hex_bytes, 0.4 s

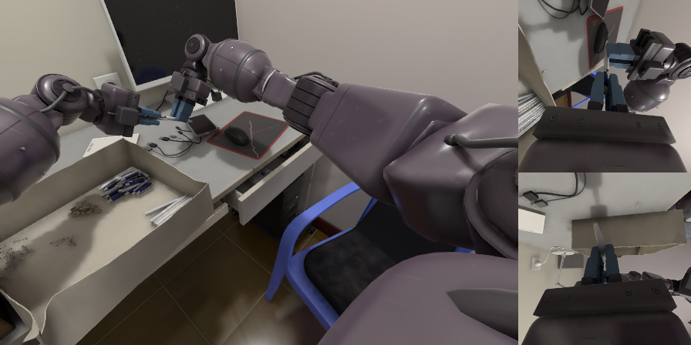R -214 302 567, -38 77 -51, 85 8 -51, 8. L -255 266 498, 54 53 66, 32 -85 42, 8. Camera 444, 0 67 75, 100 0 0

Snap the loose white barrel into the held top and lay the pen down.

7DF7F3822800800800FED800800800800800800FFD
